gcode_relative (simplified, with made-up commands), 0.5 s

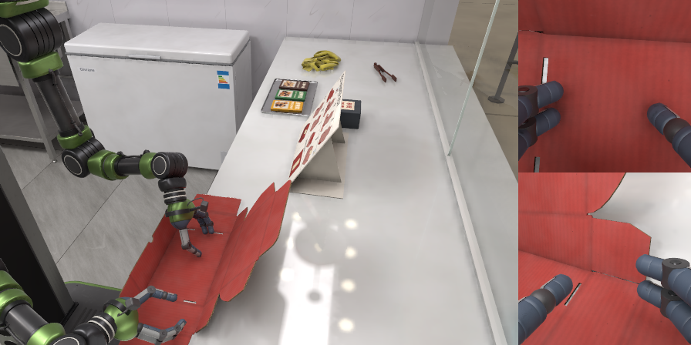R 586 -198 865, 71 58 -40, 54 -81 -22, 50, tips 0 -34 145, 12 33 146, -12 33 147. L 559 63 822, 41 5 -91, 0 -100 -6, 67, tips 0 43 145, 12 -40 147, -12 -42 146. Base. Camera 905 -690 1661, -19 78 -60, 98 22 -1

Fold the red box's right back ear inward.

T1 G91 G1 X42.1 Y-0.6 Z-21.6 A0.1 B9.0 C1.2 S50.4
T2 G91 G1 X0.0 Y0.0 Z0.0 A0.0 B0.0 C0.0 S65.0
